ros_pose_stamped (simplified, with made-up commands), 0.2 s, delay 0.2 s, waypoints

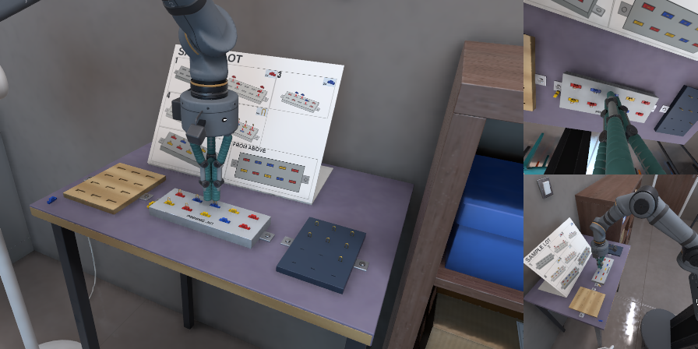R 650 -65 47, 0 0 -100, 87 -49 0, 2. Base. Camera 84 -426 441, 81 36 -46, 43 -90 4
pose: {position: {x: 0.6498, y: -0.0652, z: 0.0465}, orientation: {x: 0.865, y: 0.503, z: 0.001, w: 0.002}}
gripper: {position: 0.0021}
base: {forward: 0.0000, left: 0.0000, turn_left: 0.000}

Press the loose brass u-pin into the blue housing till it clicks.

pose: {position: {x: 0.6486, y: -0.0643, z: 0.0362}, orientation: {x: 0.866, y: 0.501, z: 0.003, w: 0.000}}
gripper: {position: 0.0000}
base: {forward: -0.0001, left: -0.0003, turn_left: 0.000}
